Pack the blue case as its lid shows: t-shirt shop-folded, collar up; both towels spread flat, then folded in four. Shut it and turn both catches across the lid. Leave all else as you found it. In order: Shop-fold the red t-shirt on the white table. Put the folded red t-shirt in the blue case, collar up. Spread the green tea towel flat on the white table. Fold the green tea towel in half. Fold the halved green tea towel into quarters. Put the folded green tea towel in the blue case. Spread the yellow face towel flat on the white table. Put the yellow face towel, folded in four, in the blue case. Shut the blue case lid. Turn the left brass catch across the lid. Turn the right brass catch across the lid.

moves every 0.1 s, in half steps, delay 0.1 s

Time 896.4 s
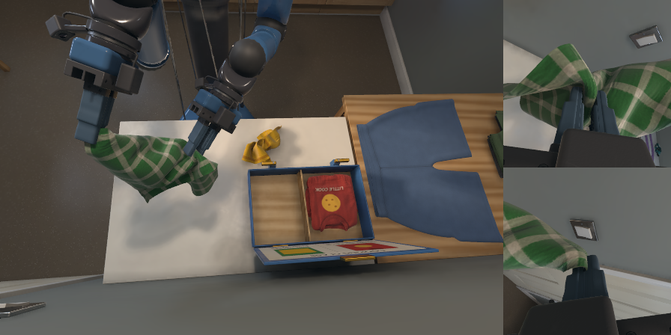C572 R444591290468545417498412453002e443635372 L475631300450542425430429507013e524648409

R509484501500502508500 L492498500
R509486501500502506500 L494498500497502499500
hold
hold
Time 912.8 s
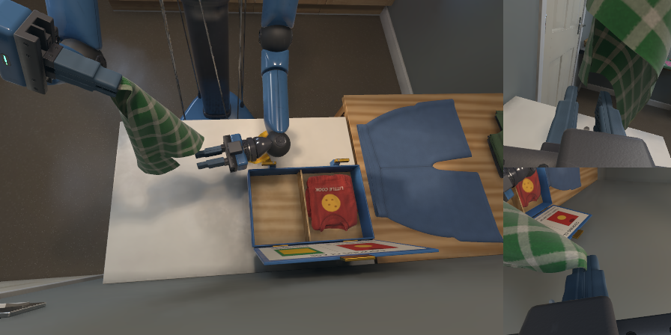C572 R457581307589542485544411514002e410626354 L472666309403498475475500597022e527646401

L472492498501488497500
L470492497501488497500
L469496495501490497500
L470500492501490497500
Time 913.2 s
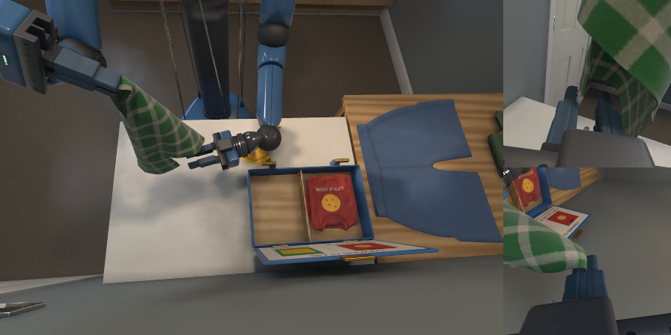C572 R456581307589542485544411514002e410626354 L466665309405501468468500595022e526647405

L472502490499492498500
L474500489499494498500
L480500489
L487500492499496498500
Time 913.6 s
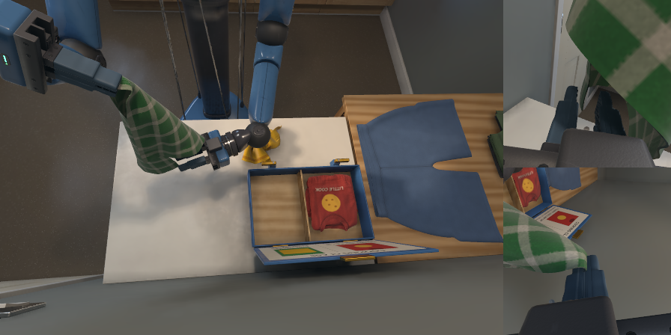C572 R456581307589542485544411514002e410626354 L460665306408503462462500592022e525647406

L492500496
hold
hold
hold
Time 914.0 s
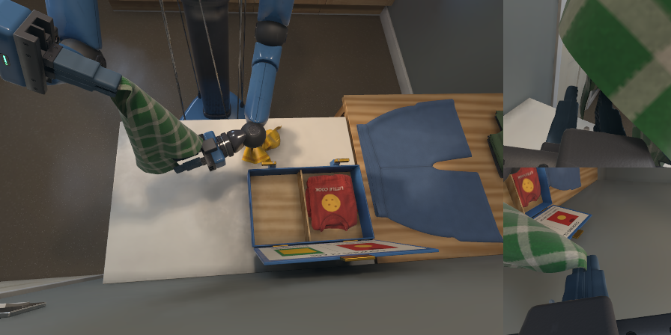C572 R456581307589542485544411514002e410626354 L458665305408503460460501592022e525647406

hold
hold
hold
hold
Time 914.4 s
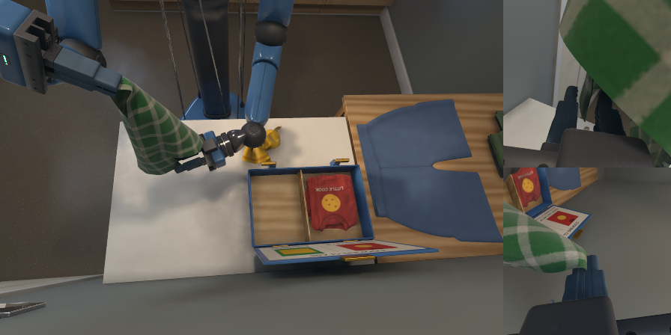C572 R456581307589542485544411514002e410626354 L458665305408503460460501592022e525647406

L499498498500500500492
L497500497
L497500497
L497500497
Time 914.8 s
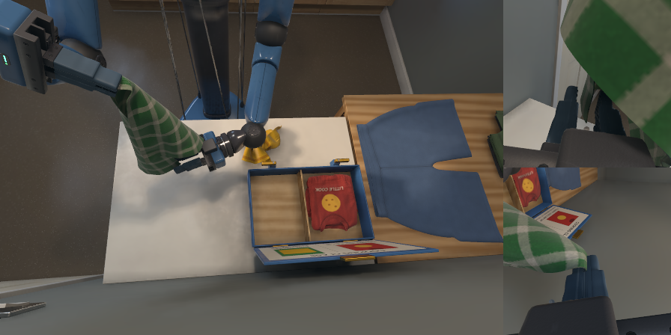C572 R457581307589542485544411514002e410626354 L458665305408503460460501592022e525647405

L497498499500500500492
L500498500500500500495
L501500502500500500497
L501500502500500500497
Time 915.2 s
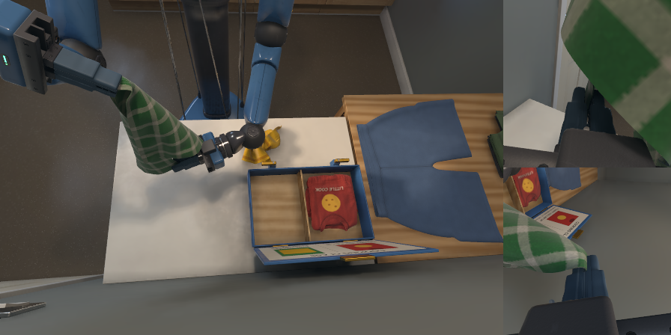C572 R456581307589542485544411514002e410626354 L457665304408503460460501592007e525647405

hold
L500500500500500500497
hold
hold
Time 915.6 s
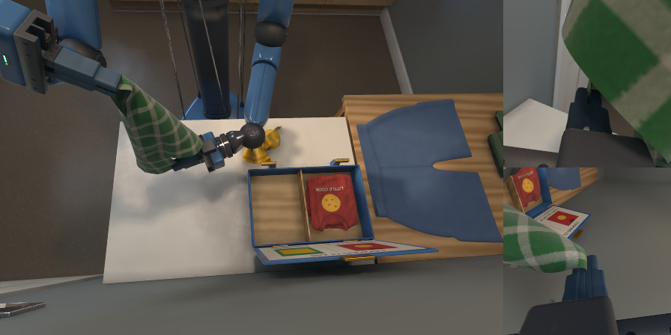C572 R457581307589542485544411514002e410626354 L457665305408503460460501592002e525647405

hold
hold
hold
R494504500504502499500 L508492500499498496500
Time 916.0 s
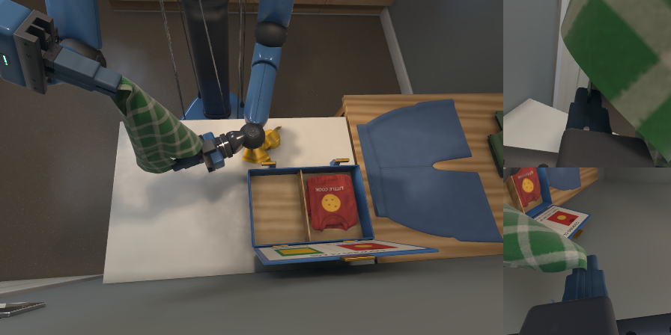C572 R456581307589542485544411514002e410626354 L457665304408503460460501592002e525647405

R485508498510504499500 L516486497497496490500
R479512498514504498500 L522484495496496487500
R477514499515506495500 L524482495495494485500
R475518500519508494500 L526478496495494483500
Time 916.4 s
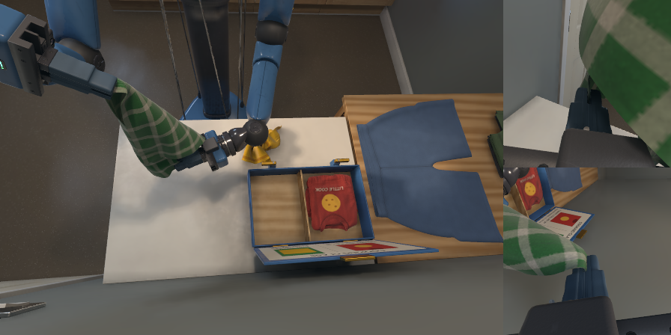C572 R454583307590542486544410508002e409626355 L460663304409508458459505591002e525647407

R472520498522508495500 L530474495494492481500
R470522497524508495500 L532470494493492479500
R470524497525508494500 L533468492491492478500
R470528497527510494500 L533464492490490476500
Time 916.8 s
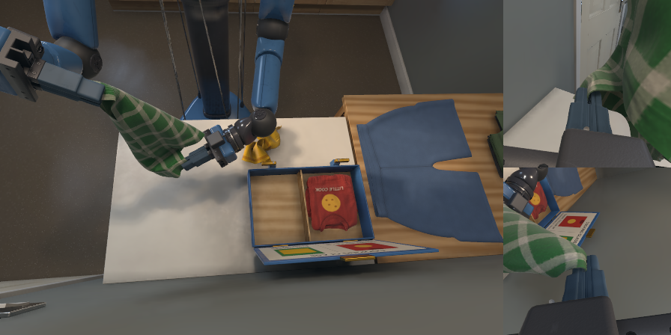C572 R448587306590541487540409491002e406629359 L467657303414519453455515588002e526648410

R467532496529510493500 L529462493492490473500
R470534497531510492500 L527458492491490471500
R472536496531512492500 L524454490489490472500
R475542495534512494500 L520450490489488472500
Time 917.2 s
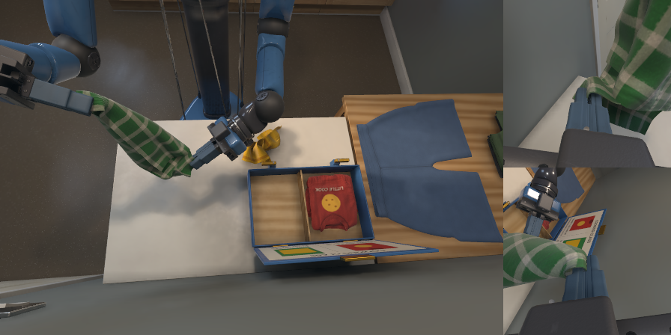C572 R441594305592538489533411468002e403631363 L473649301423532445453530583002e526648410

R478544496534512494500 L514446491490488469500
R480546496531512492500 L512442490490488469500
R481550493531512492500 L511438488489488470500
R483554493533512492500 L511436488488488468500
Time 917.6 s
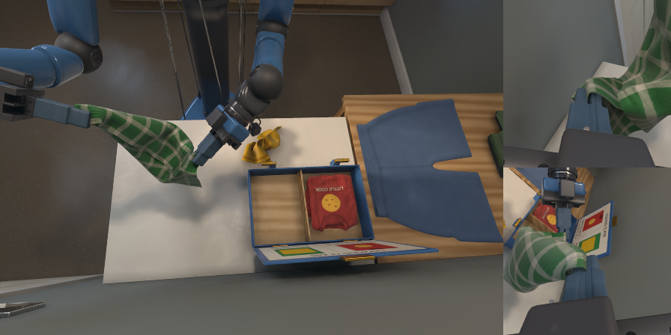C572 R436604304593535490524420444002e402634368 L477637299437543436455547576002e525647407

R483554493533512492500 L512434490490488468500
R484554495532512494500 L510434491490488469500
R487554493532512494500 L510434491490490469500
R492554496531512492500 L508436493490490469500
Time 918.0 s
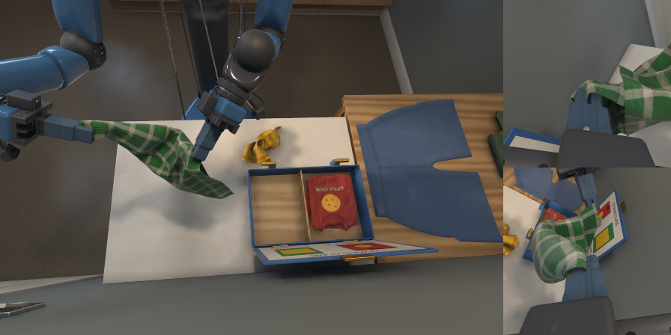C572 R432616303594532490514436425002e403637373 L479623296454551427462563568002e521645397

R495552497531512492500 L506440494489488470500
R500548500531512492500 L503442495489490472500
R506544500529510493500 L499444496492490473500
R513542500530510495500 L493448498492490473500
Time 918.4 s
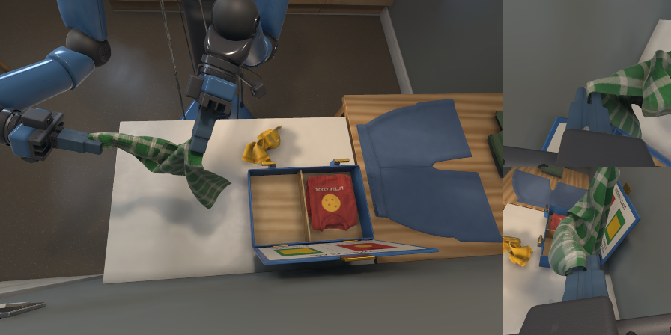C572 R431627302595529489503455411002e404639377 L481610295472553420472575560002e515642387

R518540503530510495500 L487452498490492476500
R521536502525510494500 L484456497491492478500
R524534503524510495500 L482458497493492479500
R524530503524508495500 L479460498494492481500
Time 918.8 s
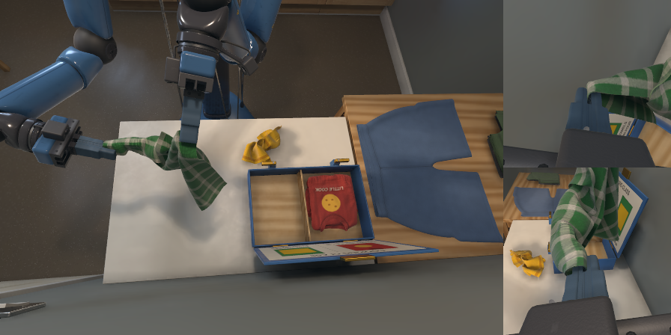C572 R434636302596527488495475403002e407641381 L478599294488552415483583553002e506637380

R524528503521508493500 L479464498495492483500
R523524501517508495500 L480468498493494483500
R521522502516506497500 L482472497493496485500
R520518502514504498500 L485478498496496489500
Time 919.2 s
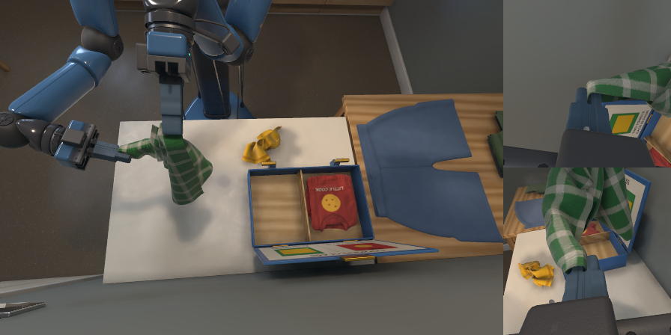C572 R440643302596525486488491401002e409643385 L474591294499549413492587549002e497632377

R518514503511504496500 L487482500497496490500
R509508501508504498500 L494488500
hold
R500500500
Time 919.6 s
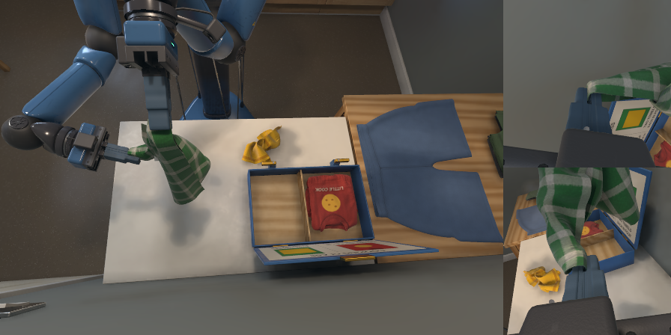C572 R443646303596524485485500401002e411644387 L471587293505547412497588547002e492629376

L501500502
hold
hold
L500500500
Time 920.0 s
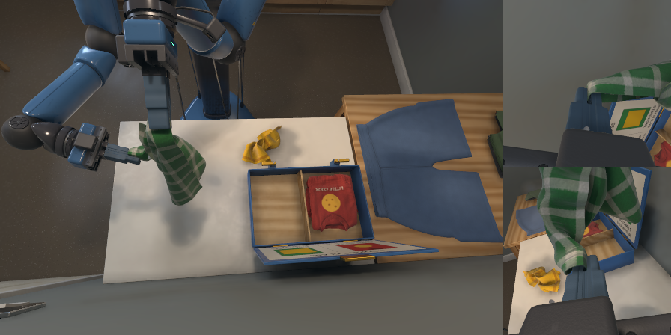C572 R443646303596524485484500401002e411644387 L471587293505547412497588547002e492629376

hold
R500498500500498500520
hold
R501500502500500500500
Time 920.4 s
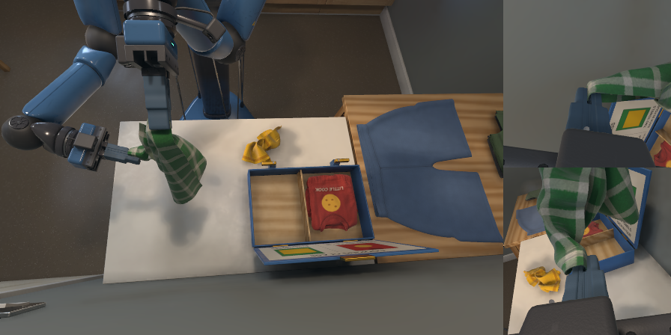C572 R443646303596524486485500401002e411644386 L471587293505547412497588547002e492629376

hold
hold
hold
hold
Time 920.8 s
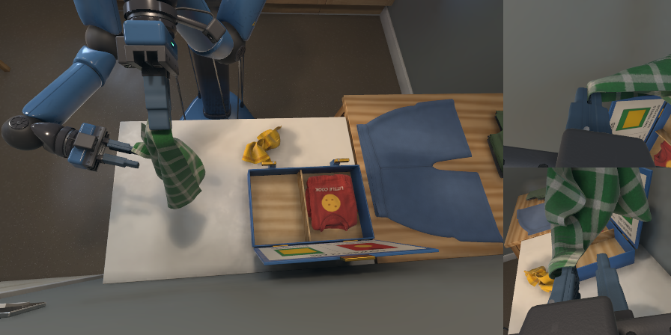C572 R443646303596524486485500401022e411644387 L471587293505547412497588547002e492629376

hold
R490502501
R475506506
R459512511
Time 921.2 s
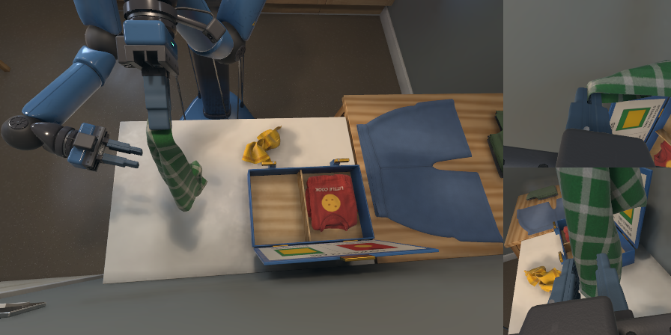C572 R442646303596524486485500401022e411644387 L471587293505547412497588547002e492629376

R450520514
R450532515
R459544517
R469554516
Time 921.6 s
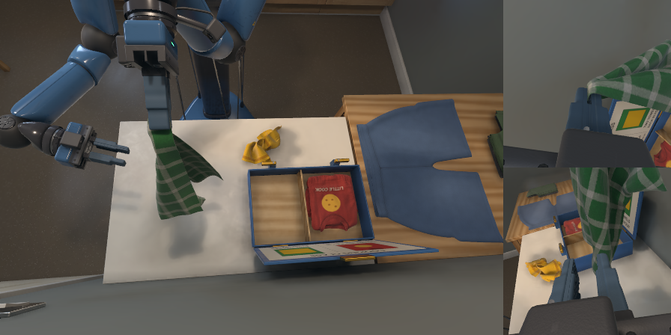C572 R432651305596524485485500401022e408644387 L471587293505547412497588547002e492629376

R479560513
R486560509
R494552506
R497536503
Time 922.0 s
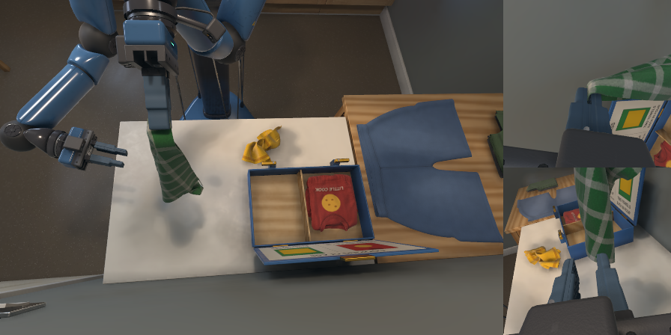C572 R427664308596524486485500401022e406644388 L471587293505547412497588547002e492629376

R499516503
hold
hold
hold
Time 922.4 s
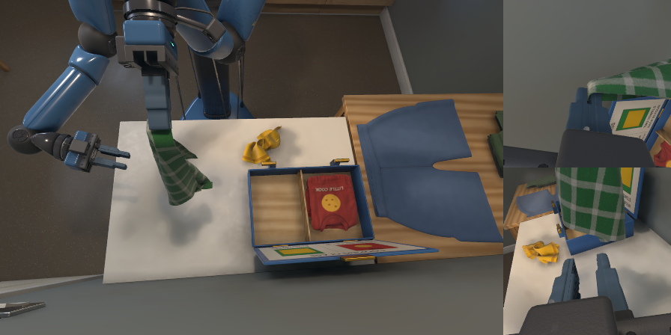C572 R426669309596524486485500401022e406644388 L471587293505547412497588547002e492629376

hold
hold
hold
hold
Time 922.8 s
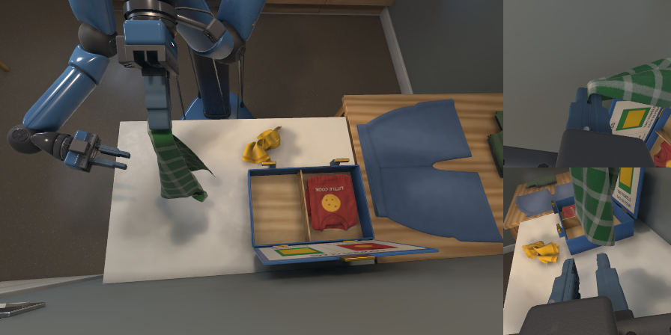C572 R427668309596524486485500401022e406644388 L471587293505547412497588547002e492629376

hold
hold
hold
hold
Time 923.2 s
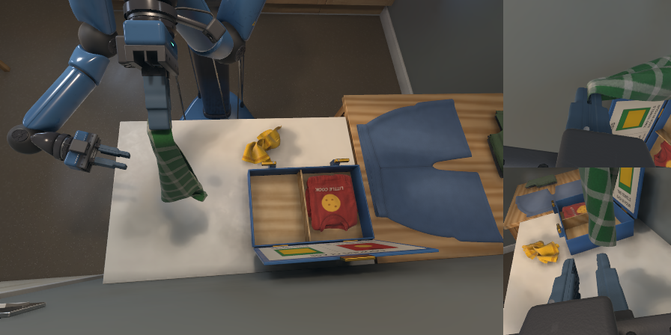C572 R427668309596524486485500401022e406644388 L471587293505547412497588547002e492629376

hold
hold
hold
hold
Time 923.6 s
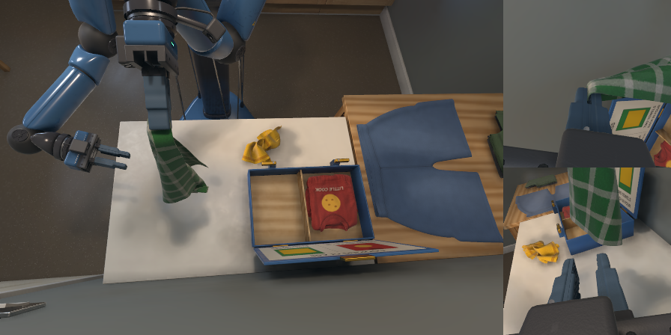C572 R427668309596524486485500401022e406644388 L471587293505547412497588547002e492629376

hold
hold
hold
hold
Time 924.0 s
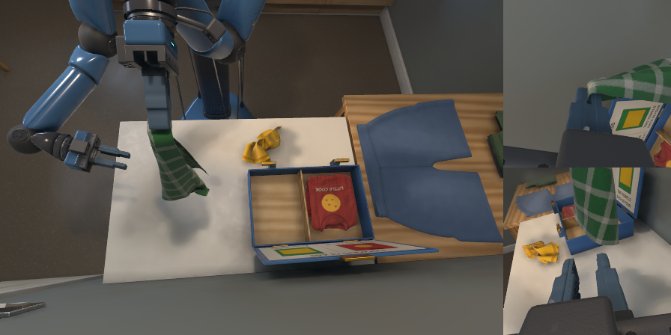C572 R427668309596524486485500401022e406644388 L471587293505547412497588547002e492629376

hold
hold
hold
hold
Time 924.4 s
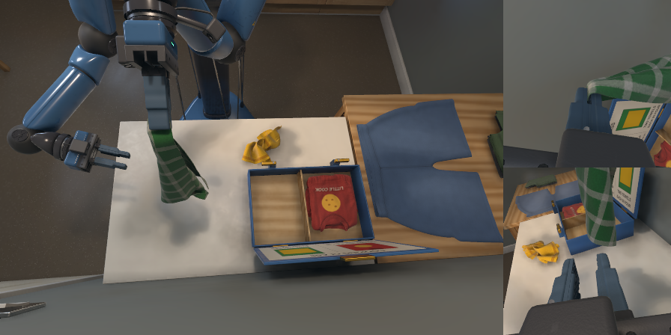C572 R427668309596524486485500401022e406644388 L471587293505547412497588547002e492629376

hold
hold
hold
hold
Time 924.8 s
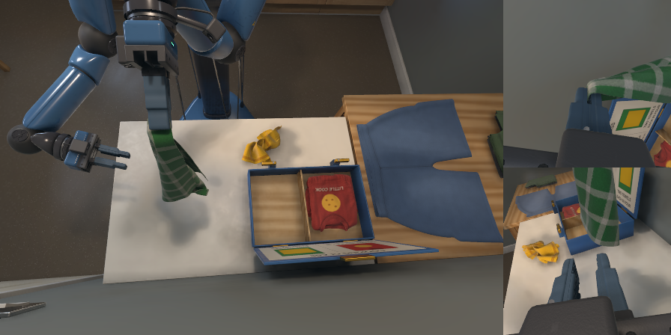C572 R427668309596524486485500401022e406644388 L471587293505547412497588547002e492629376

hold
hold
hold
hold
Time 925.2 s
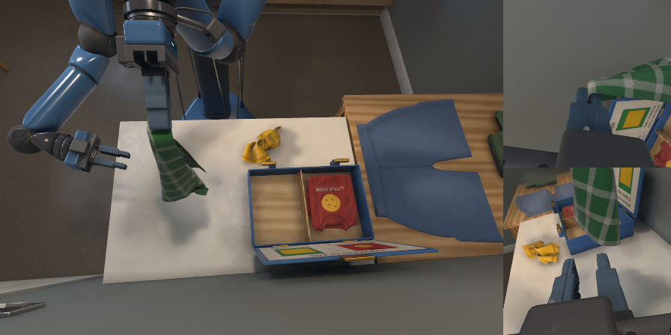C572 R427668309596524486485500401022e406644388 L471587293505547412497588547002e492629376

hold
hold
hold
hold
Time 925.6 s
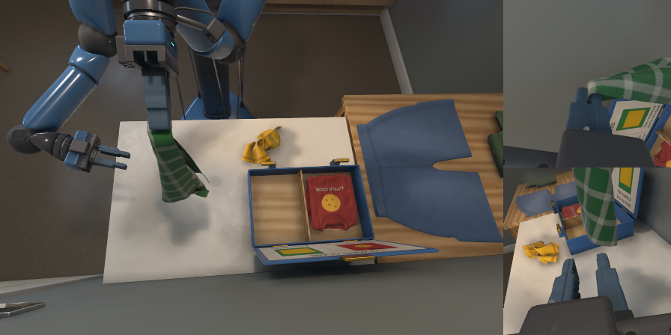C572 R427668309596524486485500401022e406644388 L471587293505547412497588547002e492629376

hold
hold
hold
hold
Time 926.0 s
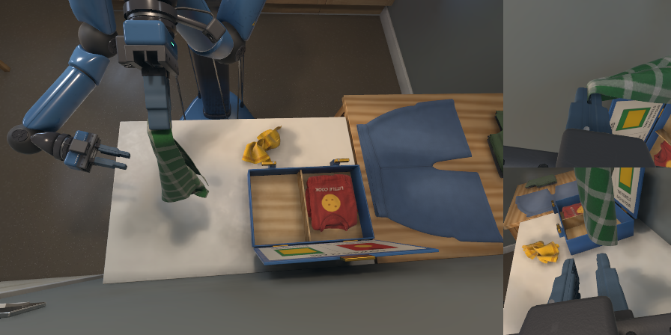C572 R427668309596524486485500401022e406644388 L471587293505547412497588547002e492629376

hold
hold
hold
hold
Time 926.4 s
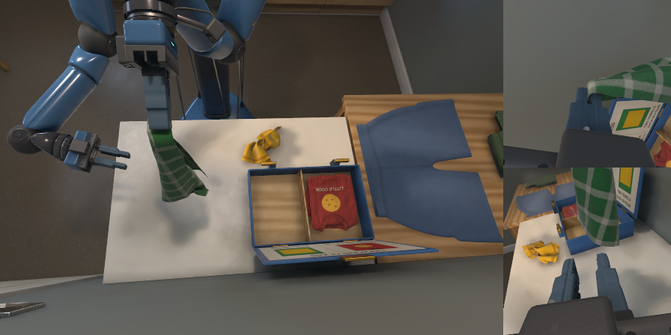C572 R427668309596524486485500401022e406644388 L471587293505547412497588547002e492629376

hold
hold
hold
hold
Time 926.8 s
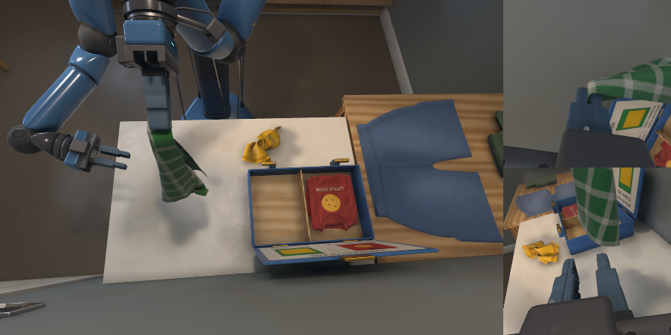C572 R427668309596524486485500401022e406644388 L471587293505547412497588547002e492629376

hold
hold
hold
hold
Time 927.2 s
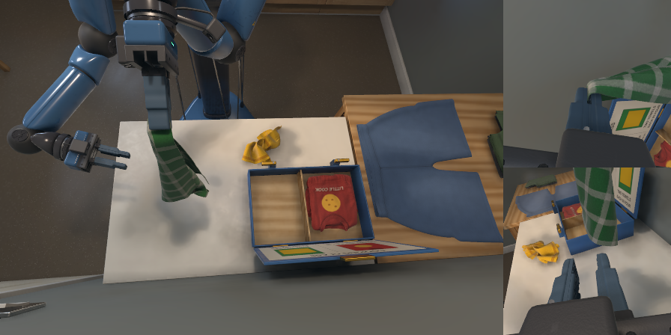C572 R427668309596524486485500401022e406644388 L471587293505547412497588547002e492629376

hold
L501502496502500499500
L501504489504500501500
L500504485506500500500
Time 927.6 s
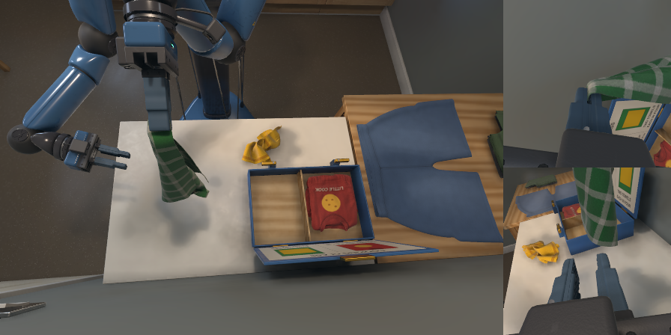C572 R427668309596524486485500401022e406644388 L471588293505548412497588548002e492629375

L500506485507500502500
L502508485507498502500
L502506485509498501500
L499508484509500501500
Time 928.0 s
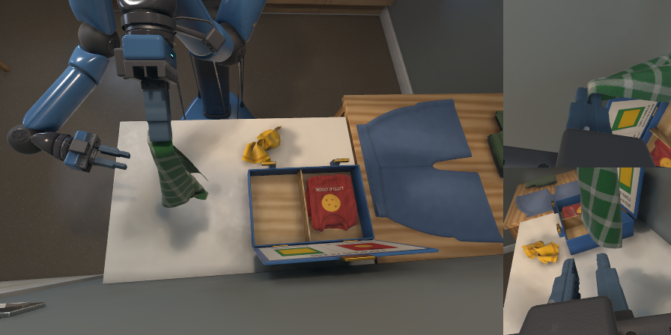C572 R427669309596524486485500401022e406644388 L471589289505553415495585552002e492627372

L501508483509500501500
L500508481509498501500
L500508481511498503500
L500510481511500503500
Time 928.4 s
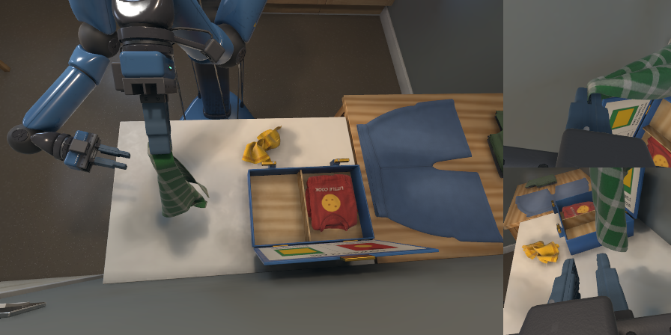C572 R427668309596524486485500401022e406644388 L471591285505559419494581558002e492624369

L500510479511500503500
L502510479511498503500
L500510479511498503500
L500512479513498502500
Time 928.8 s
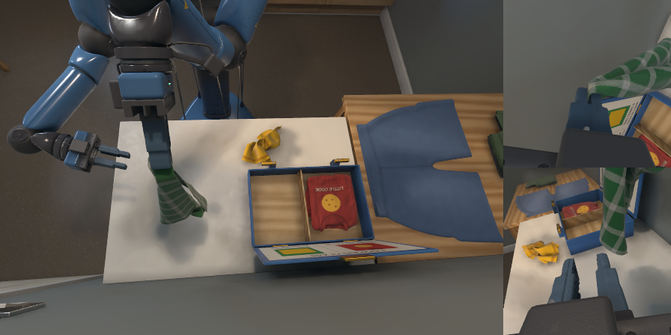C572 R427668309596524486485500401022e406644388 L471594280505566425491575565002e493621364

L500510479514498504500
L500512479514498504500
L499512477514500504500
L500512479516498503500
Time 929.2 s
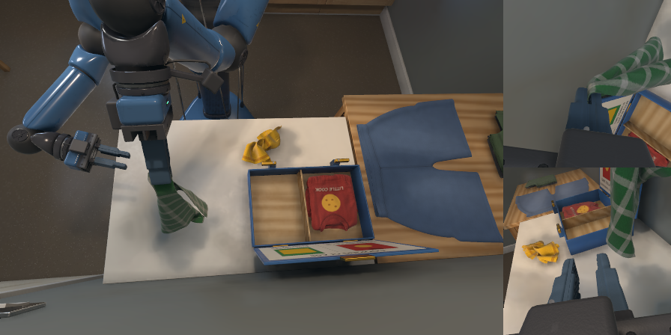C572 R427668309596524486485500401022e406644388 L471597275504573432488568573002e493616359

L500512479516496503500
L502514479513490508500
L501514477510482512500
L499514475510480512500
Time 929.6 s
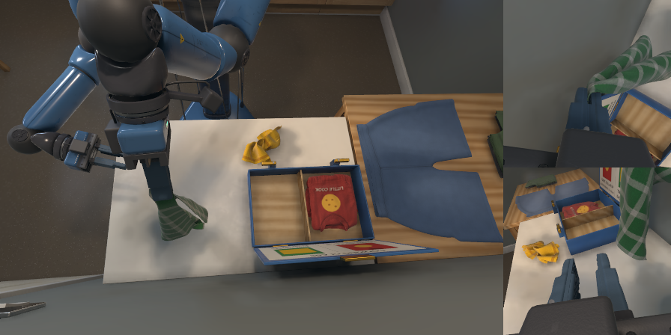C572 R427669309596524486485500401022e406644388 L471600270504580441481559579002e494611354

L500516475510480513500
L500516475510478513500
L500518475510478513500
L499516475511478515500
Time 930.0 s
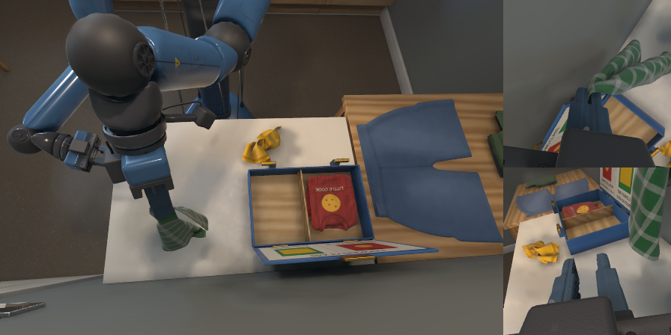C572 R427668309596524486485500401022e406644388 L471604264505585448463550578002e494606350

L499516477513476515500
L500514481513476515500
L500512485511476515500
L499508490511476515500
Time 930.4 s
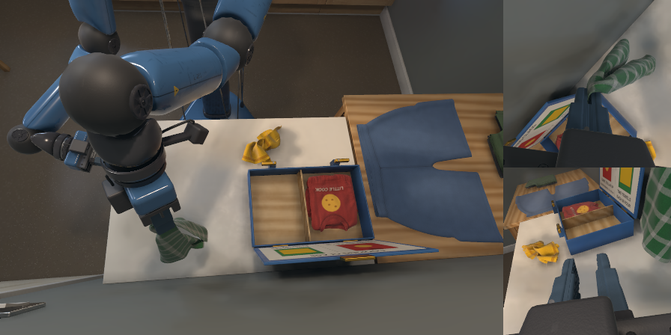C572 R427669309596524486485500401022e406644388 L471607259504591458444537574002e495599345

L498504494510476513500
L499502498506474513500
L500500500502470514500
L501500502502470512500
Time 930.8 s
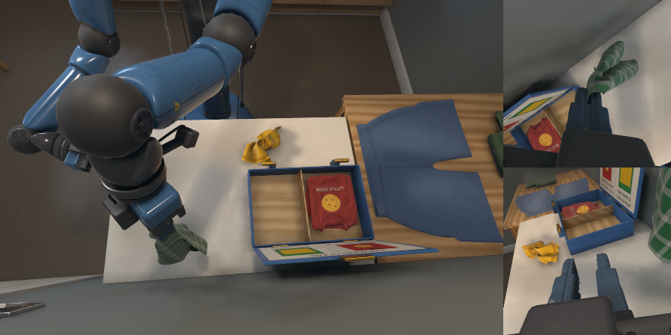C572 R427669309596524486485500401022e406644388 L471609258502593464427526563002e495595343

L501498502499470511500
L500498500499468511500
L500498500500468513500
L500498500500470513500
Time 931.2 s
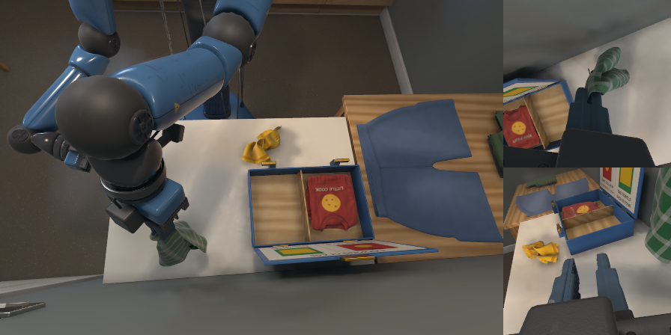C572 R427668309596524486485500401022e406644388 L471609258502594465412519544002e495594342

L500500500500470513500
L501500502500468513500
L501498502500468513500
L500498500499470511500
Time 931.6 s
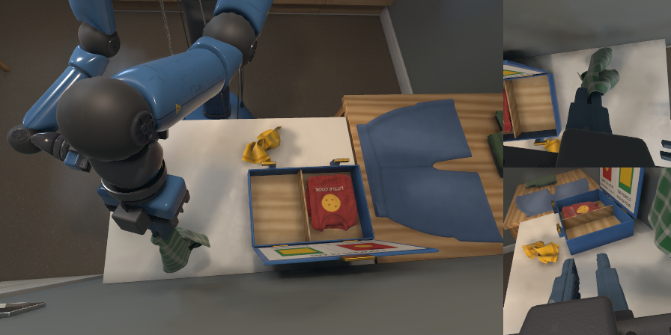C572 R427669309596524486485500401022e406644388 L471609258502594465403510521002e496594342

L500498500501470510500
L499500503502468512500
L501500502500468513500
L500500500499470511500
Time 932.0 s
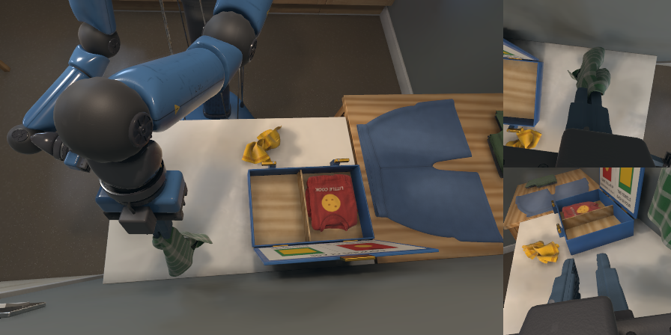C572 R427668309596524486485500401022e406644388 L471609258502594466400501498002e496593342

L500498500499470511500
L501498502497468511500
L501500502497468511500
L500500500500470513500
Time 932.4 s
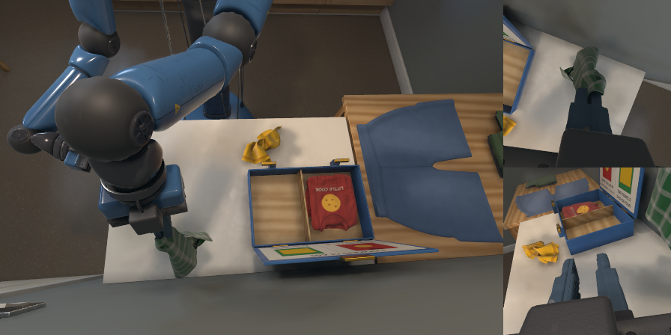C572 R427669309596524486485500401022e406644388 L471609258502594465404493474002e496594342

L500498500500470513500
L500498500497470511500
L500500500497472511500
L501498502499472511500
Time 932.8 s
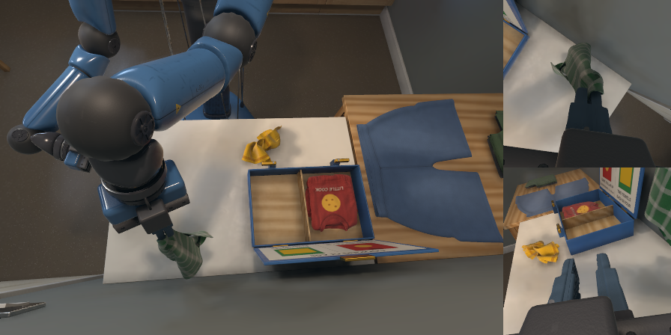C572 R427669309596524486485500401022e406644388 L471609258502594465413484453002e496594342

L501498502499472511500
L500498500499472511500
L500500500499472511500
L500500500499472509500
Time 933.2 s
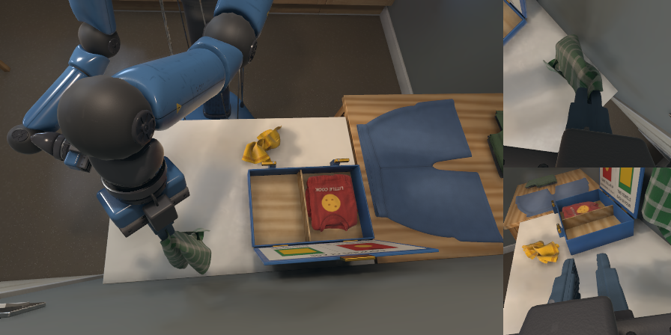C572 R427668309596524486485500401022e406644388 L471608258501593465427477436002e496594342

L501498502497474509500
L501496504493476511500
L502494506490478509500
L501492510487480510500
